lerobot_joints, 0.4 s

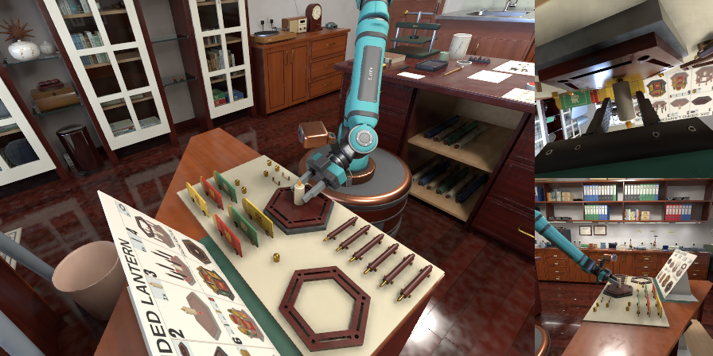R joints -25 4 131 -103 41 130, 713 145 71, 85 -31 -43, 34 94 0, 42. Base. Camera 1198 474 546, -59 -55 -58, -65 76 -5
{"j1.pos": -24.8, "j2.pos": 3.6, "j3.pos": 130.8, "j4.pos": -103.1, "j5.pos": 40.6, "j6.pos": 129.9, "grip.pos": 39, "forward.pos": 0.0, "left.pos": 0.0, "turn_left.pos": 0.0}

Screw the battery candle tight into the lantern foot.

{"j1.pos": -22.3, "j2.pos": 2.4, "j3.pos": 125.3, "j4.pos": -71.6, "j5.pos": 32.7, "j6.pos": 99.0, "grip.pos": 39, "forward.pos": 0.0, "left.pos": 0.0, "turn_left.pos": 0.0}
